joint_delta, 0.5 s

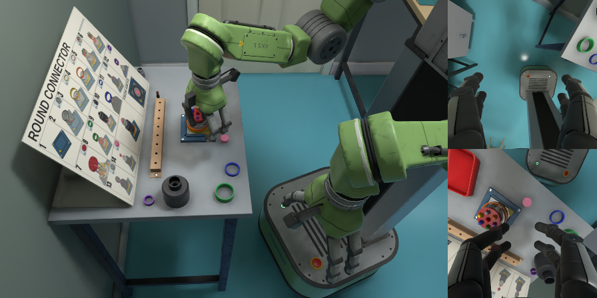R joints -6 -4 30 88 118 150 17, 468 -160 94, 0 0 -100, -29 96 0, 42, tips 18 -29 147, 18 29 147, -18 29 146, -18 -29 147. L joints 1 -43 87 70 118 150 -152, 403 201 176, 0 0 -100, 0 -100 0, 126, tips 18 74 147, 18 -74 147, -18 -74 147, -18 74 147. Torso joints 752. Base. Camera 667 343 749, -26 -52 -81, -92 40 4

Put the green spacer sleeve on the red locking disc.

R338610381463584397743501t500500499i500500500m500500500r500500500 L500500500500500500500500 B500500500
